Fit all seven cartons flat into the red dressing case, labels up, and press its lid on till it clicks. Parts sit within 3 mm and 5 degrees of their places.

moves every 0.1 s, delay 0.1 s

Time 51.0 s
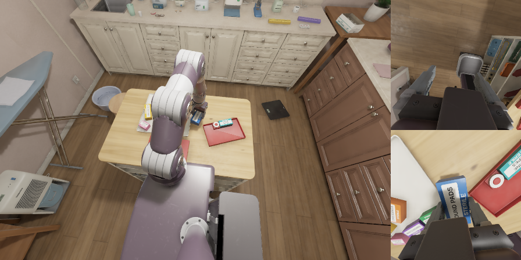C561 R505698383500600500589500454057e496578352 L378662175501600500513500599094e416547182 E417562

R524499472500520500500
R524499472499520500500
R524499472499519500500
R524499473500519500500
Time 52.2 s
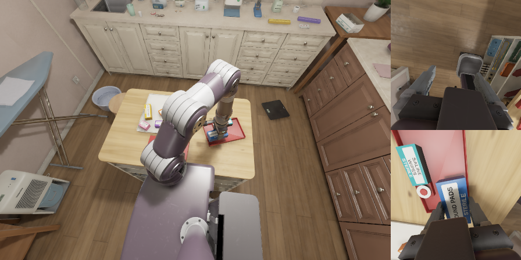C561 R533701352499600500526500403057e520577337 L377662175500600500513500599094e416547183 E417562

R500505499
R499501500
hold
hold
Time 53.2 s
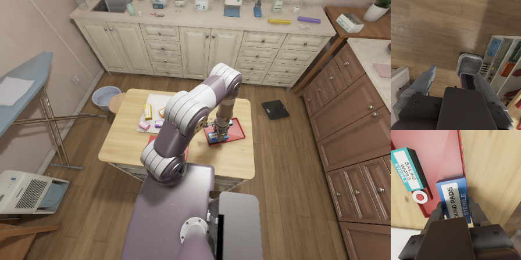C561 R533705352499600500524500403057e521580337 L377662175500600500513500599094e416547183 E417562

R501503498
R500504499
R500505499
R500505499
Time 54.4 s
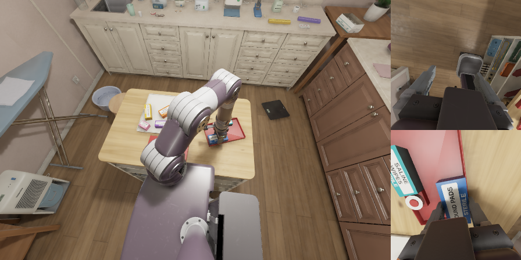C561 R534712351500600500524500403057e523586338 L377662175500600500513500599094e416547183 E417562

R499504499
R499503498
R499502498
R499501498500500500510
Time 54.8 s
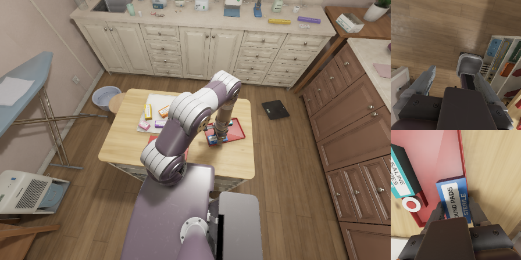C561 R534713351500600500524500403058e523588338 L377662175500600500513500599094e416547183 E417562

R500499499500500500508
hold
hold
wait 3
R499499500500500500496
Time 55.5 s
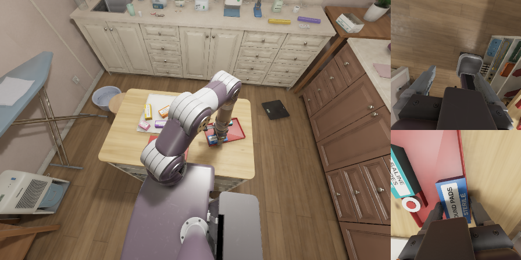C561 R534713351500600500524500403066e523588338 L377662175500600500513500599094e416547183 E417562

R499499499
R499499498499500500504
hold
hold
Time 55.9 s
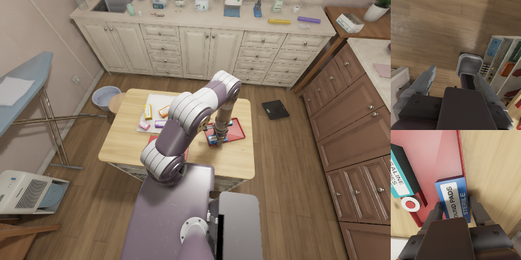C561 R533713351500600499524499403066e523588339 L377662175500600500513500599094e416547183 E417562

hold
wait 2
R500490500
R497481500501499500500
R483476503501496500500
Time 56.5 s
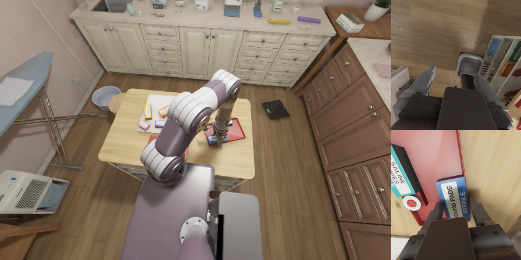C561 R533711351500600499524499403066e522586338 L377662175500600500513500599094e416547182 E417562

R467478506500493500506
R455485509500491500500
R448493511500490501500
R446498512500490501500
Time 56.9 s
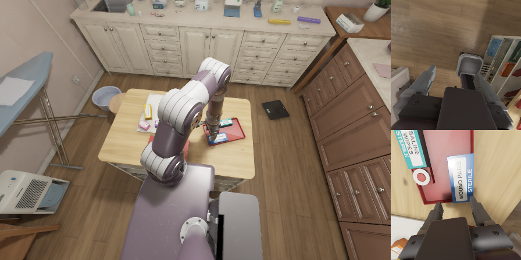C561 R517703354500600500536499407066e510577343 L378662175500600500513500599094e416547183 E417562

R446500511500490501500
R446500511500490500500
R446500510500490500500
R446499511500490500500
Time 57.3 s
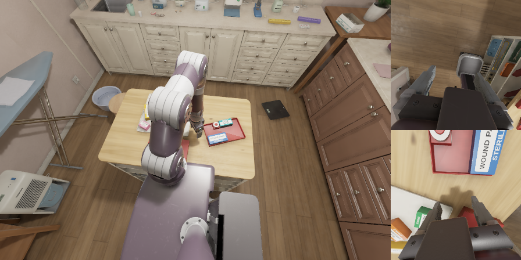C561 R494703359500600500549500413072e492576349 L378662175500600500513500599094e416547182 E417562

R445499510500490500500
R445500511500490500500e453502502 Le499500500
R446500511500490500500
R446499511500490500500
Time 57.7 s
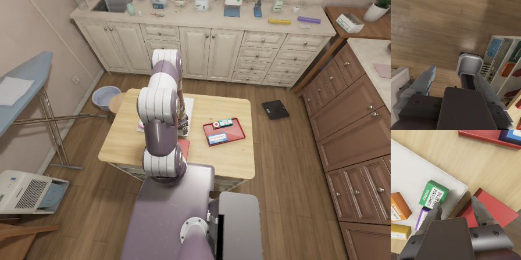C561 R475703363500600499559499419072e478576351 L378662175501600500513500599094e416547182 E417562

R446499510500490501500
R446499510500490501500
R446499510500489501500
R446499511500490501500
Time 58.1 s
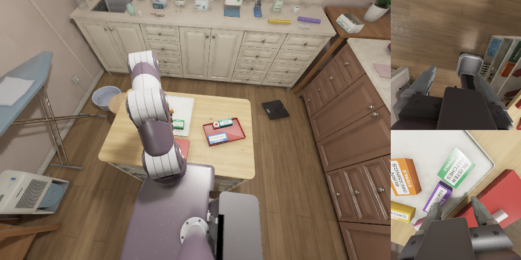C561 R453703367501600499570499429072e460577350 L378662175501600500513500599094e416547182 E417562

R446499511500490501500
R446499510500490501500
R448500510500490501500
R453501509500491502500
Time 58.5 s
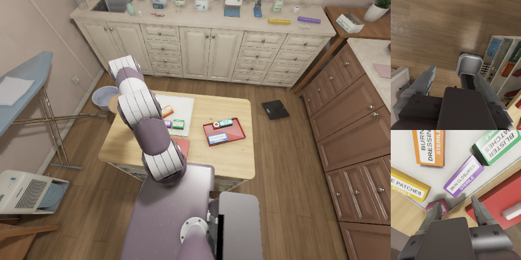C561 R431703372502600499580498440072e445581348 L378662175501600500513500599094e416547182 E417562

R459502508500492502500
R470503505501494501500
R481504503501496501500
R491503501
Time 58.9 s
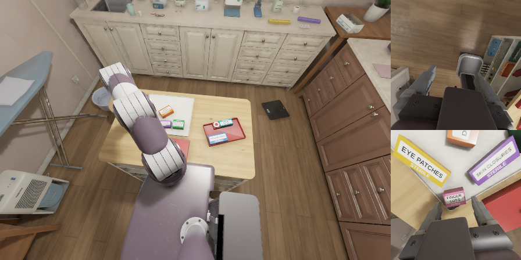C561 R415705375501600500586499449072e436587346 L378662175501600500513500599094e417547182 E417562

hold
R501499500500500500500
R501499500
hold
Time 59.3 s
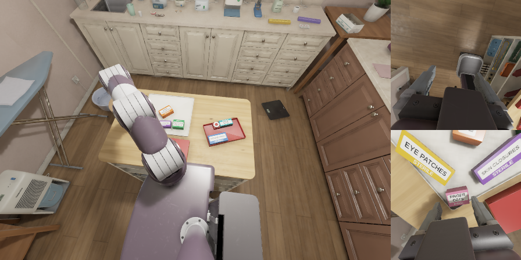C561 R414705376501600500586499449072e435587346 L378662175501600500513500599094e417547182 E417562

R501500499500500500496
R504506498
R506512497
R505516498
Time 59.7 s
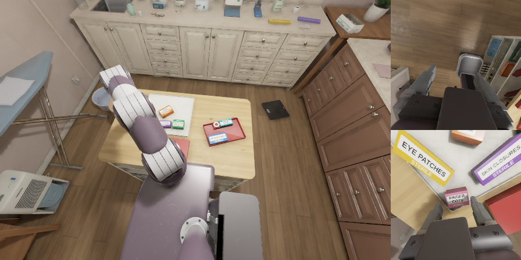C561 R415708375501600499586499449068e435590347 L378662175501600500513500599094e417547183 E417562

R502517499
R501512499
R501505499
hold
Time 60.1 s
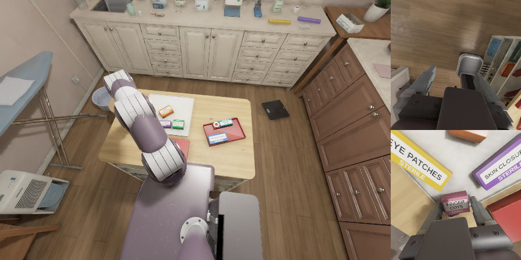C561 R416713375501600499586499449068e435594347 L378662175501600500513500599094e417547182 E417562

hold
R501499499500500501496
hold
R500499499500500500496
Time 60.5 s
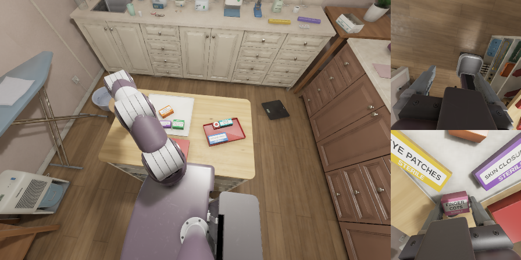C561 R416713375500600499586500449064e435594348 L378662175501600500513500599094e417547182 E417562

hold
R501499500501500500496
hold
R501499499500500500496
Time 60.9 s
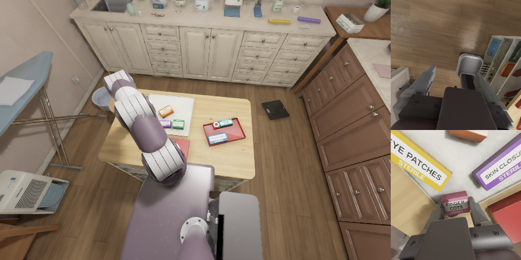C561 R416713375500600500586500449058e435594348 L378662175501600500513500599094e417547182 E417562

hold
hold
hold
R501489499
R502479499
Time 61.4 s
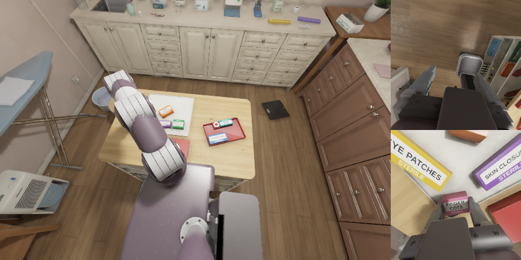C561 R416713375501600500586499450057e435594348 L378662175501600500513500599094e417547182 E417562

R509468499500498500500
R519464497500495500500
R534471496500493500500
R547484495500491500500
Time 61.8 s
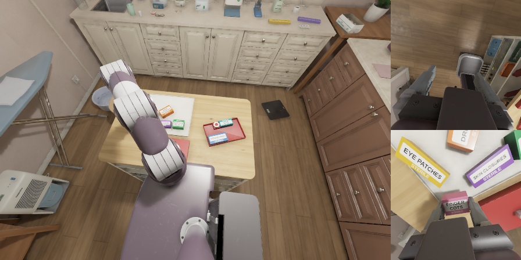C561 R423700375500600500589500455057e441580346 L378662175501600500513500599094e417547183 E417562

R555493495500491499500
R556497495500491499500
R556499495499490499500
R556500494499490499500
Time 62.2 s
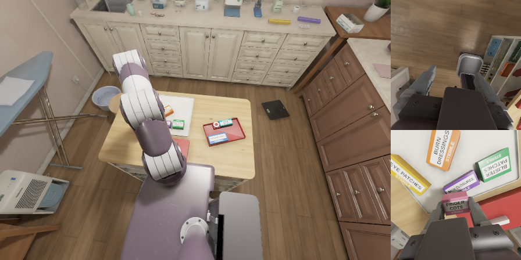C561 R445698373500600500594500467057e454575349 L378662175501600500513500599094e416547182 E417562

R557500495500491499500
R557500494500491499500
R557499494500490499500
R556499494500490499500
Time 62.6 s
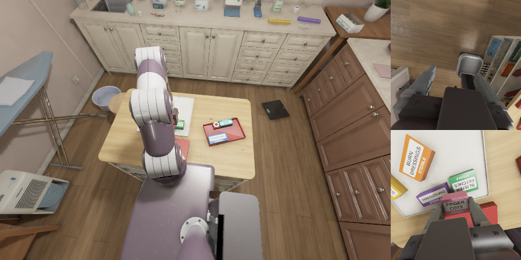C561 R468698371499600500598500481057e471573350 L378662175501600500513500599094e416547182 E417562

R557500495500491499500
R556500494500491499500
R557500494500491499500
R557499494500490499500
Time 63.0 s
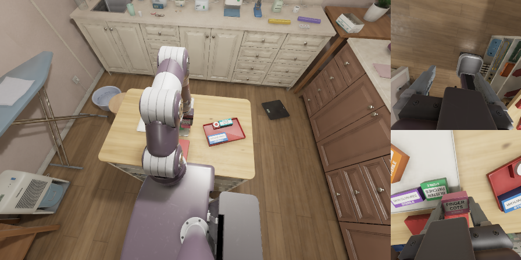C561 R488698369499600500600501492057e484573350 L378662175501600500513500599094e416547182 E417562

R557499494500490499500
R556499494500491498500
R556500494500491498500
R556500494500490499500
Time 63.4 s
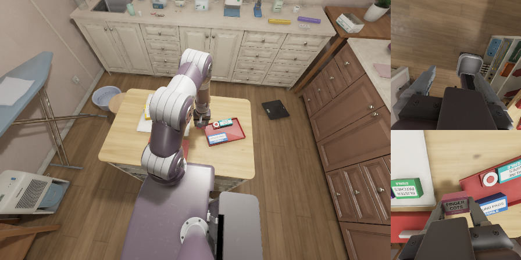C561 R510698367500600500600500506057e500574346 L378662175501600500513500599094e416547182 E417562

R554501494500491499500
R551504494500491498500
R542509496500492498500
R531512497500494498500
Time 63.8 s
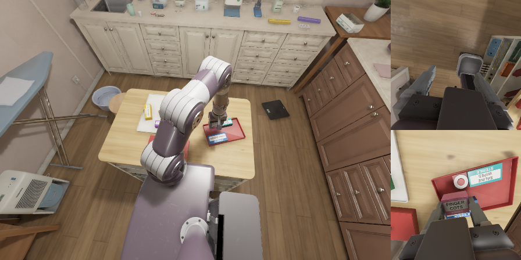C561 R532699366500600500598500519057e514577342 L377662175501600500513500599094e416547183 E417562

R517513498
R506511499500499499500
R501506499
hold
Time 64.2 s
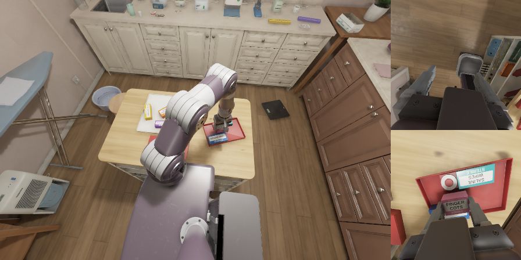C561 R538704365501600500597499523057e519583341 L377661175500600500513500599094e416547182 E417562

hold
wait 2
R499500500
R499500501499500501500
R499501501
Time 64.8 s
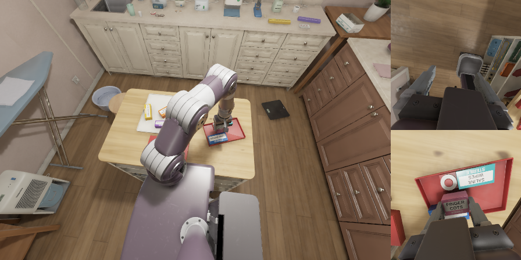C561 R538705365501600500597499523057e519584342 L377662175500600500513500599094e416547183 E417562

R500503500
R500504499
R500505499
R500505499
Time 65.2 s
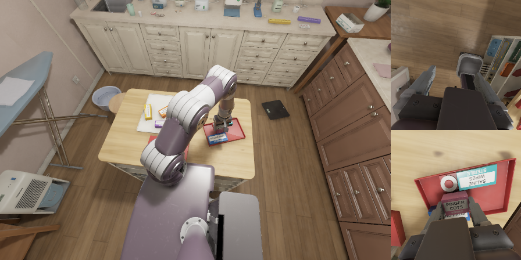C561 R538706366500600499597500523057e520586342 L377662175500600500513500599094e416547182 E417562

R500505499
R500505500
R499505500
R499505499
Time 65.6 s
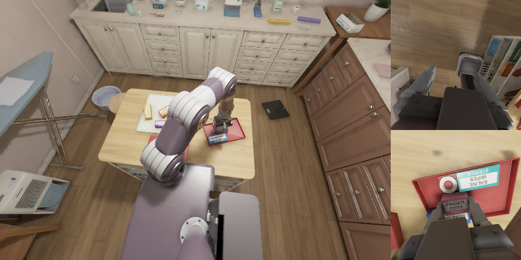C561 R538709366500600499597500523057e520588343 L377662175500600500513500599094e416547182 E417562

R500504499
R500504499
R500505499
R500505499
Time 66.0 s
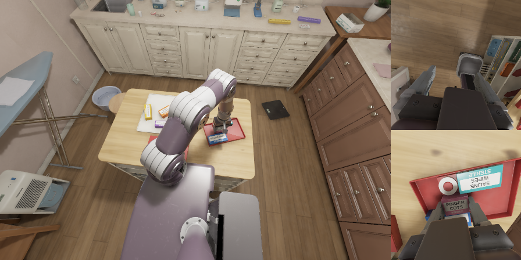C561 R538711366500600499597500523057e520590343 L377662175500600500513500599094e416547182 E417562

R500504500
R499502500
R499501500
R499500499500500500508
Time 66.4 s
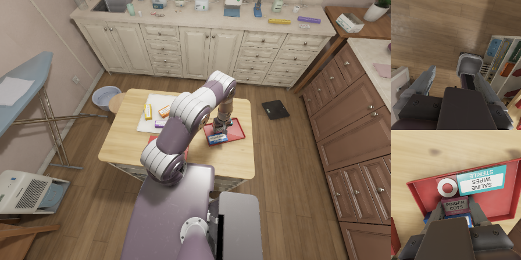C561 R538713366500600499597500523057e520592343 L377662175500600500513500599094e416547182 E417562

hold
R500499499
hold
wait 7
R500489499499501500500
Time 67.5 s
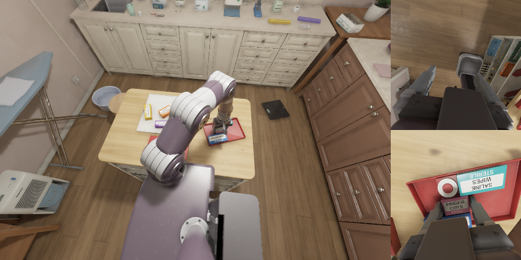C561 R538713366500600499597500523065e521592343 L377662175500600500513500599094e416547182 E417562

R496478501500503500500
R481474508501509500500
R464477514501515500506
R453485519500518500500
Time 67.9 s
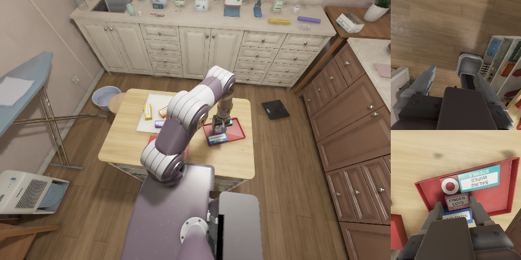C561 R535707367500600499599500517065e517585343 L377661175500600500513500599094e415547183 E417562

R447494521500519501500
R445498522500520501500
R445499522501520501500
R445499522501520501500
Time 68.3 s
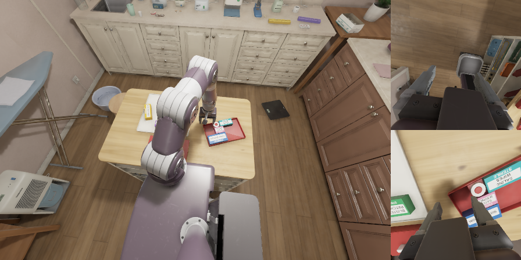C561 R514703376501600499599499490071e503581350 L378662175501600500513500599094e416547182 E417562

R445499522500520501500
R445499522500520501500
R445500522501519501500
R445500521501519502500
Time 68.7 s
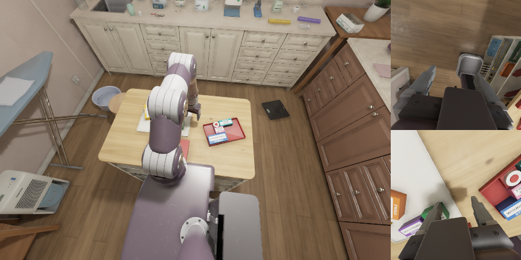C561 R492702385501600499592498462071e487582355 L378662175501600500513500599094e416547182 E417562

R445499522501520502500
R445499522500520501500
R446500521500520501500
R450501520501518501500
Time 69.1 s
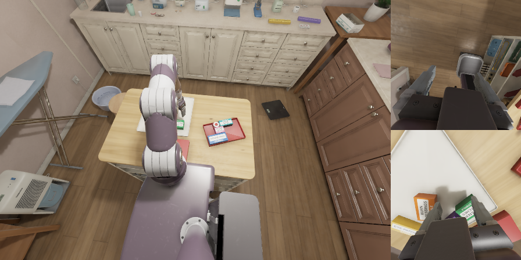C561 R466703395501600499576498435071e468587358 L378662175501600500513500599094e416547182 E417562

R456501517501516501500
R467502513500512502500
R479504508500508502500
R491503503501504501500
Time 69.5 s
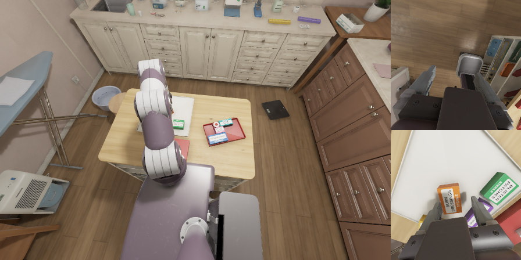C561 R451704402501600499562499421071e461592359 L378662175501600500513500599094e416547182 E417562

R498501500
hold
hold
R499507500500501500496
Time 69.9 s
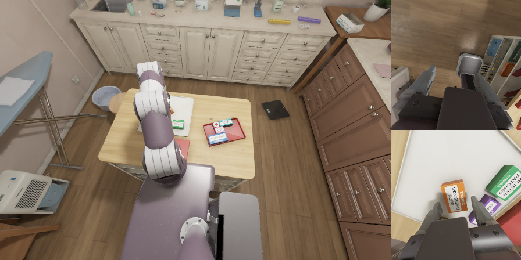C561 R449705403500600500559500419071e459593359 L378662175501600500513500599094e416547182 E417562

R498515500
R499516499
R500511499
R501506499
